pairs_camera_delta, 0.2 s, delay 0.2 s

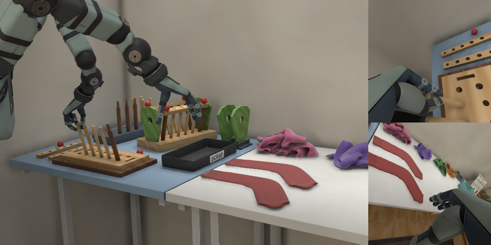R -17 -9 1360, 4 98 21, 96 -9 25, 81, tips 13 -10 103, 18 89 104, 3 90 105, -11 90 102. L -367 14 1854, 18 90 40, 98 -13 -14, 4, tips 12 -27 105, 20 -39 105, 5 -48 105, -8 -36 47. Base. Camera 531, -4 -98 -21

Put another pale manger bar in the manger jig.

R: position x=+0 y=+0 z=+0 | L: position x=-6 y=-35 z=-13 grip=+10 thumb thumb_x=+0 thumb_y=+6 thumb_z=-1 index index_x=+0 index_y=-10 index_z=+1 middle middle_x=+0 middle_y=-7 middle_z=-1 ring ring_x=+0 ring_y=+1 ring_z=+2 | base forward=+0 left=+0 turn_left=+0.0
